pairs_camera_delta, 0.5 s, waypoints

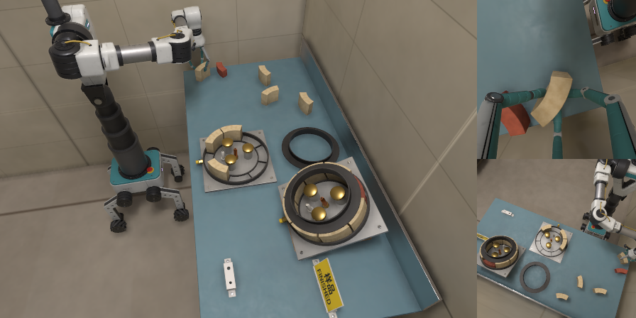R -204 -498 1721, 4 62 78, -78 -47 42, 36, tips 0 -26 199, 20 13 199, -19 13 199. Base. Camera 1086, -4 -62 -78

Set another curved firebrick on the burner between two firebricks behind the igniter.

position x=-2 y=-37 z=-59 rotation rx=+0.3 ry=-0.2 rz=+0.0 grip=-15 thumb thumb_x=+0 thumb_y=+24 thumb_z=-7 index index_x=-26 index_y=-17 index_z=-11 middle middle_x=+24 middle_y=-20 middle_z=-11 | base forward=+0 left=+0 turn_left=+0.0
